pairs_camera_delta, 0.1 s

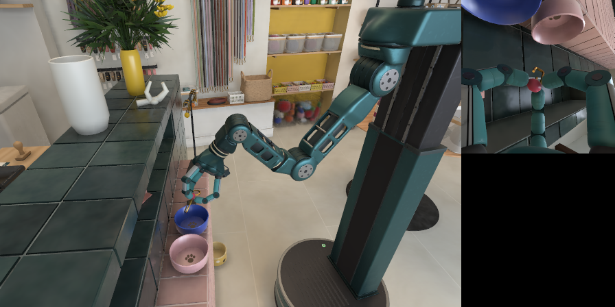R -112 133 730, -44 88 -18, 42 2 -90, 18, tips 0 -22 136, 13 7 136, -13 7 136. Camera 642, 0 -86 -52

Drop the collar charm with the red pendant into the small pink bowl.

position x=+0 y=+38 z=-23 rotation rx=+11.2 ry=+0.9 rz=-7.6 grip=-15 thumb thumb_x=+0 thumb_y=+2 thumb_z=-1 index index_x=-5 index_y=-1 index_z=-2 middle middle_x=+5 middle_y=-1 middle_z=-3
